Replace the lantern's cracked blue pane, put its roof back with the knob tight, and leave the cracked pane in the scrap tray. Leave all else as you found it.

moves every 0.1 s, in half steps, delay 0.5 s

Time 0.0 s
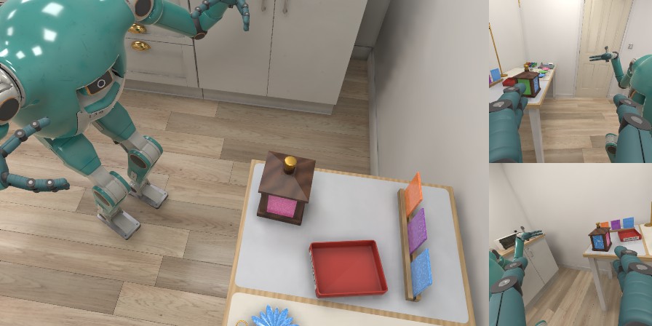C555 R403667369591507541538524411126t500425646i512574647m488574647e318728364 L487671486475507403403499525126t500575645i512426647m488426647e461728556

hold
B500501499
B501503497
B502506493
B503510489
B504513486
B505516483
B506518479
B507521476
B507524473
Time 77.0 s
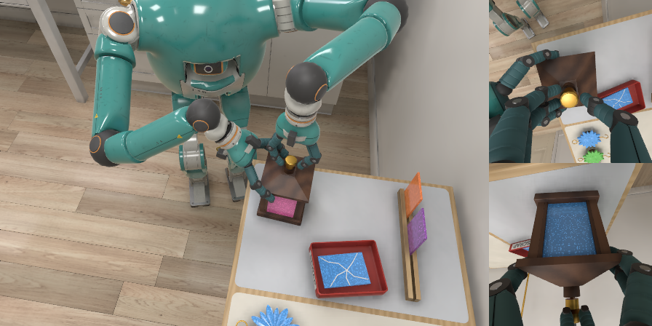C555 R521699376570570483525499597110t500434645i512559647m488563647e419699395 L528683374500600500597500476027t500523645i512478647m488478647e578628431

hold
L500500500500500500500
hold
Lt500496500i500504500m500504500
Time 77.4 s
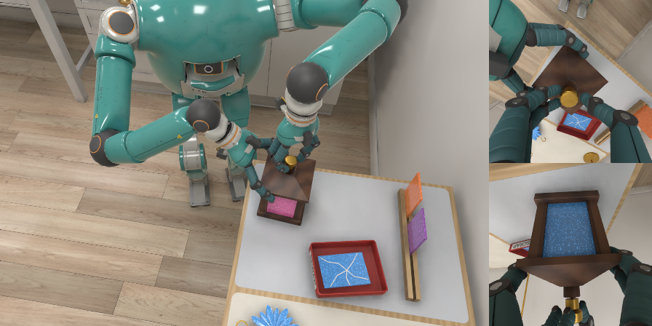C555 R521699376570570483525499597110t500434645i512559647m488563647e419699395 L528683375500600500588500548027t500523645i512478647m488478647e576625433

Lt500495500i500505500m500505500
L500498500500504500500t500495500i500505500m500505500
L500498500500516500500t500501500i500502500m500505500
L500500500500532500500t500496499i500503499m500503499
L502500499500568500500t500491497i500507498m500506498
L502500499500600500500t500488496i500508497m500506497
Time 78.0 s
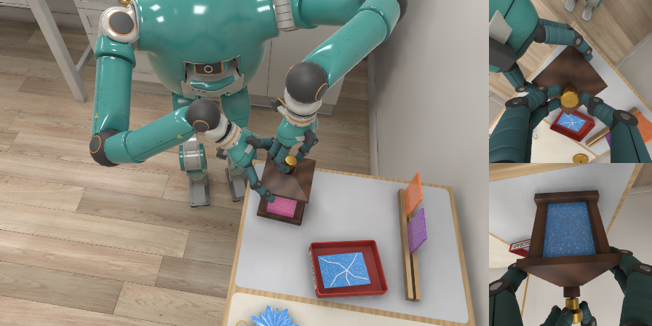C555 R521699376570570483525499597110t500434645i512560647m488563647e419699395 L528683375500600500587500550024t500521645i512480647m488480647e576625433

L499500498500614500500t500491497i500506498m500505498
L499500498501618497500t500492497
L499500498501620497500i500506498e501512493
L499500498499620498500i500507498
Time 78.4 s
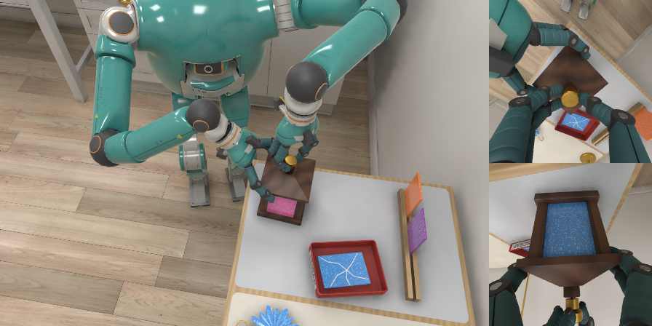C555 R521699376570570483525499597110t500434645i512560647m488563647e419699395 L528682375500600500594500533021t500520646i512482647m488483647e577626432

L500500500500620500500m500506498
L500500500500620500500t500492497
L498500501499620498500t500491497
L498500501499620498500t500491496i500508497e500508496
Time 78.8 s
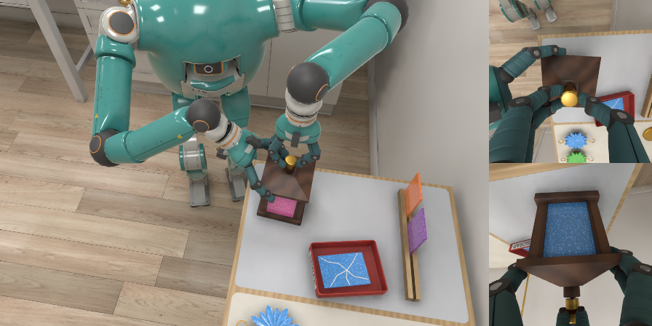C555 R521699376570570483525499597110t500434645i512560647m488563647e419699395 L528682374500600500588500452019t500519645i512482647m488483647e578630430

L498500501501620497500t500490496m500507497
L498500501501620497500
L498500501500620500500
L498500501500620500500
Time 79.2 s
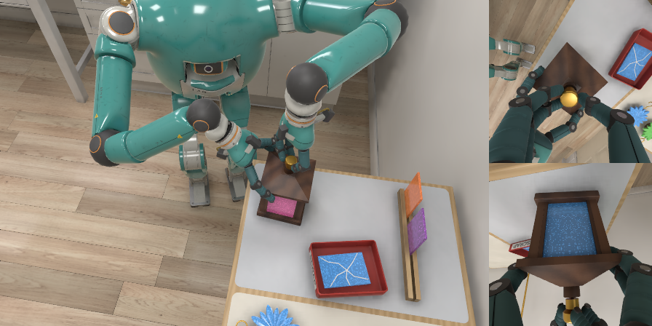C555 R521699376570570483525499597110t500434645i512560647m488563647e419699395 L528682374499600500518500402019t500519645i512482647m488483646e579634429

L500500500500618500500i500508497e504510498
L501500502500618500500t500489496m500507498
L501500502499620498500i500509497
L501500502499620498500
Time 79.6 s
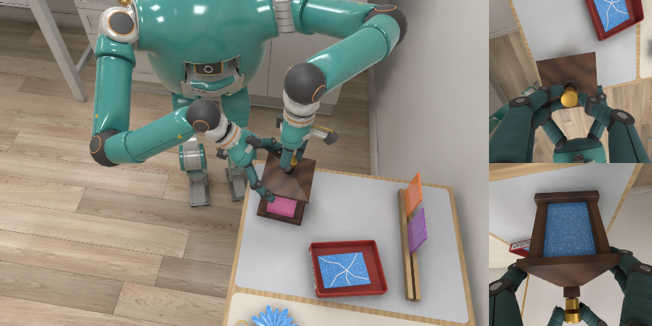C555 R521699376570570483525499597110t500434645i512560647m488563647e419699395 L528683374500600500444500417019t500519645i512482646m488483646e579636428

L501500502502620499500
L501502502502620499500e500510496
L501502502500620500500
L501500502500620500500
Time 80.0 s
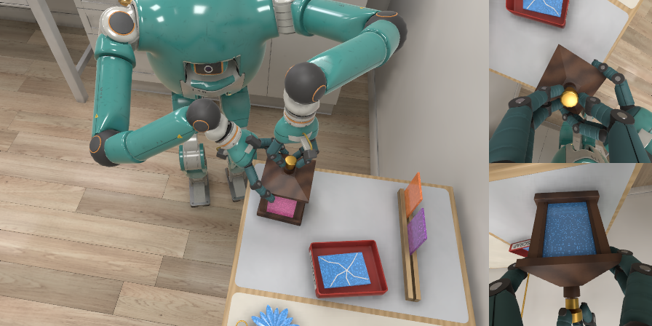C555 R521699376570570483525499597110t500434645i512560647m488563647e419699395 L528683375499600500401499490019t500519645i512482646m488483646e580639427

L500500500499618498500
L500502500499620498500
L500502500502620499500e499504498
L502502499502612499500
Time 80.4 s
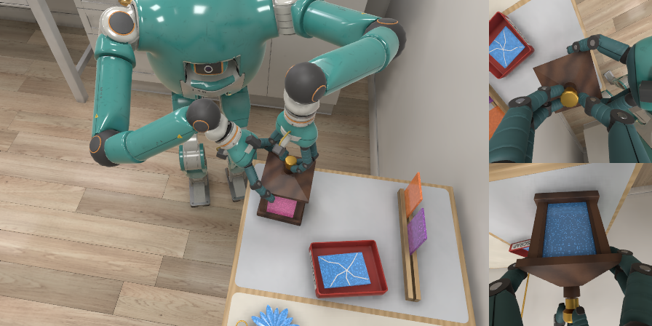C555 R521699376570570483525499597110t500434645i512560647m488563647e419699395 L528683375500600500437500578019t500518645i512482646m488483646e580642426

L500500500500570500500
L500500500500528500500
hold
hold
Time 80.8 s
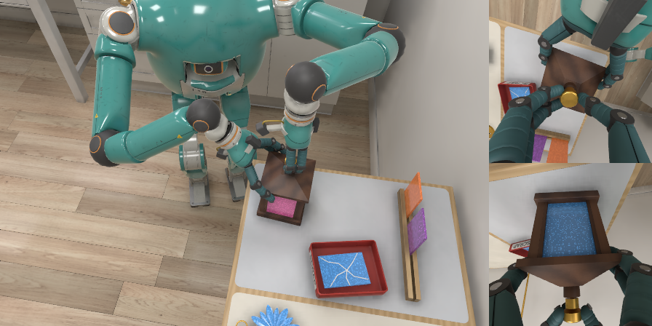C555 R521699376570570483525499597110t500434645i512560647m488563647e419699395 L528683375500600499509501600019t500518645i512482646m488483646e580645425

L498502501500494500500t500492497i500507498m500506498
L498502501500484500500t500497499i500502499m500502499
L498500501500444500500t500501500i500499500m500499500
L496500502500402500500t500502500i500498500m500498500
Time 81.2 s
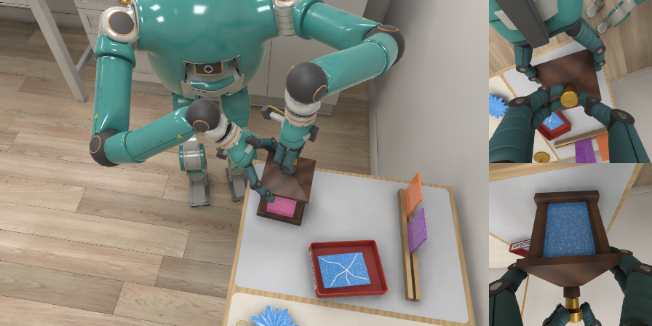C555 R521699376570570483525499597110t500434645i512560647m488563647e419699395 L528683375500600500559500581019t500518645i512482646m488483646e580645425

L496500502500382500500t500503500i500497500m500497500
L498500501500380500500
L500500500498380501500e501484506
L499500498498378501500
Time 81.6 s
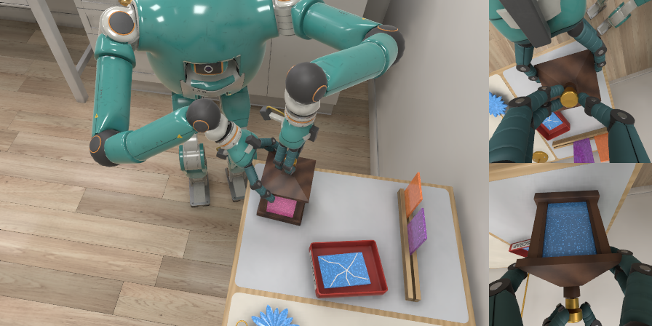C555 R521699376570570483525499597110t500434645i512560647m488563647e419699395 L528683375500600500551500586020t500519645i512482646m488482646e580645425

L499500498498378501500
Rt500533503 L499500498501378502500e498486505
L499500498501378502500t500501500
L501498497498378501500m500499500
